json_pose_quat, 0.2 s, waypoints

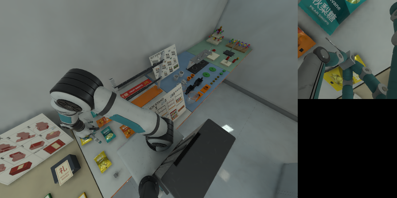R 451 315 77, -3 -1 -100, 11 99 -2, 11, tips 0 -15 145, 95 -31 142, 7 11 146, -7 11 146, -98 -32 141. Base. Camera -6 141 863, 42 -39 -82, -68 -73 0
{"arm": {"position": [0.451, 0.315, 0.077], "rotation": [0.013, -0.057, -0.998, 0.008], "gripper": 0.011, "thumb": [0.000, -0.015, 0.145], "index": [0.095, -0.031, 0.142], "middle": [0.007, 0.011, 0.146], "ring": [-0.007, 0.011, 0.146], "little": [-0.098, -0.032, 0.141]}, "base": [0.000, 0.000, 0.000]}

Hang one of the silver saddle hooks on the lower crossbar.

{"arm": {"position": [0.469, 0.278, 0.107], "rotation": [0.050, -0.133, -0.989, 0.031], "gripper": 0.000, "thumb": [0.000, 0.000, 0.136], "index": [0.090, -0.029, 0.145], "middle": [0.000, -0.001, 0.138], "ring": [-0.001, 0.001, 0.138], "little": [-0.092, -0.030, 0.144]}}
